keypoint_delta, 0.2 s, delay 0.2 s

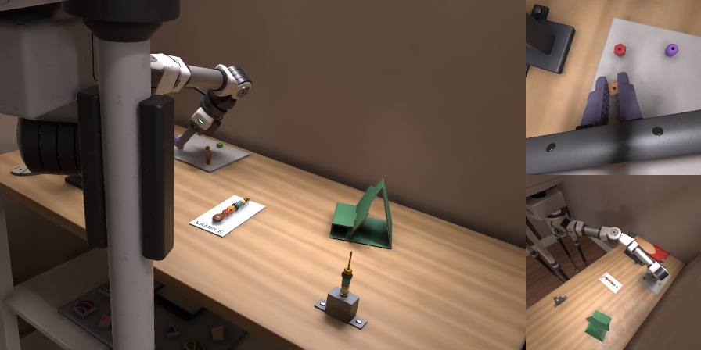R -169 533 1361, -60 80 9, 14 -1 99, 12. Base. Camera 572, 4 41 91, 100 -9 0

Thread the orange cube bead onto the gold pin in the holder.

R531468422507500545513501518 B500500500
